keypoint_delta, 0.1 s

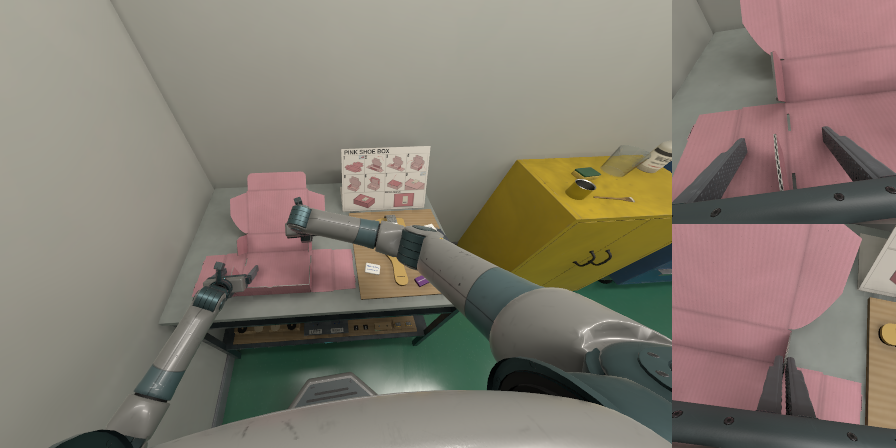R -112 737 542, -3 92 40, 99 -1 11, 6. L -388 816 439, -7 66 74, 100 0 10, 116. Base. Head -8 50. Camera 836, 0 77 64, 100 0 0

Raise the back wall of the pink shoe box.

R501523469501503493492503494 L502515498496491508496491504 B500500500
